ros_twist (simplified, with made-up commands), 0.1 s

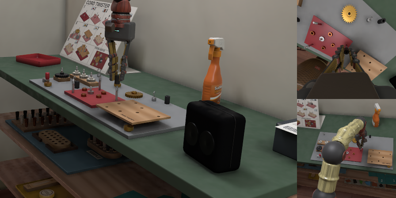R 645 -12 116, 0 -1 -100, 71 -70 0, 16. Base. Camera 68 -1362 435, 44 86 -26, 89 -44 7

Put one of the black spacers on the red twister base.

twist: {linear: {x: -0.007, y: 0.001, z: -0.022}, angular: {x: 0.00, y: 0.00, z: 0.00}}
gripper: {position: 0.008}
cmd_vel: {linear: {x: 0.000, y: 0.000}, angular: {z: 0.00}}
